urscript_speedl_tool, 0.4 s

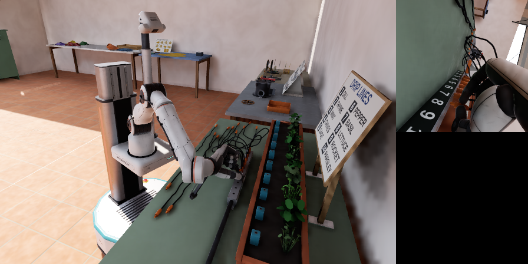R 201 559 809, 90 41 15, -16 -3 99, 0, tips 25 52 155, 26 78 157, 9 64 89, -15 61 79, -31 59 72. Base. Camera 1420, 1 43 90, 100 -3 0

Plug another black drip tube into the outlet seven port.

speedl(in_tool([0.000, 0.000, 0.001, 0.00, 0.00, 0.00]), a=5)
rq_move(255)
set_thumb([-0.001, 0.013, -0.005])
set_index([0.002, -0.010, -0.008])
set_middle([0.000, 0.000, 0.000])
set_ring([0.000, 0.000, 0.000])
set_little([0.000, 0.000, 0.000])
set_base([0.000, 0.000, 0.000])
